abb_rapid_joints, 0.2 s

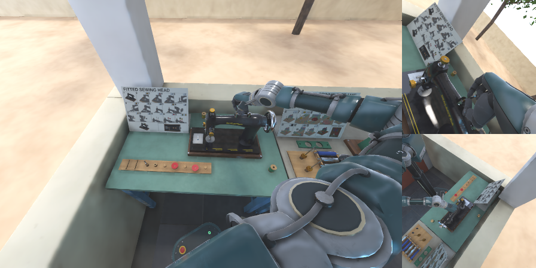R joints 63 92 -81 107 62 -33 30, 492 -436 293, 10 -3 -99, 100 0 10, 0, tips 17 35 106, 19 54 108, 6 45 63, -10 43 56, -22 42 51. Torso joints 838. Base. Head -27 53. Camera 118 -40 791, 53 -27 -80, -46 -89 0
MoveAbsJ [62.7,91.7,-80.8,107.1,62.3,-33.4,30.0], vmax, fine, tool0;
g_MoveTo 0.0;
Set_thumb [17.4,35.4,105.7];
Set_index [19.1,53.7,107.8];
Set_middle [6.3,45.4,62.8];
Set_ring [-10.0,42.8,56.2];
Set_little [-21.6,42.0,51.3];
Set_torso [838.3];
Set_base [0.0,0.0,0.0];
Set_head [-27.2,53.1];

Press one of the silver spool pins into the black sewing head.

MoveAbsJ [62.8,91.8,-80.7,107.3,62.3,-33.6,30.1], vmax, fine, tool0;
g_MoveTo 2.9;
Set_thumb [17.4,31.9,106.7];
Set_index [19.1,56.2,107.8];
Set_middle [6.3,44.6,62.5];
Set_ring [-10.1,42.6,56.0];
Set_little [-22.0,41.9,51.7];
Set_base [0.0,-0.1,0.0];
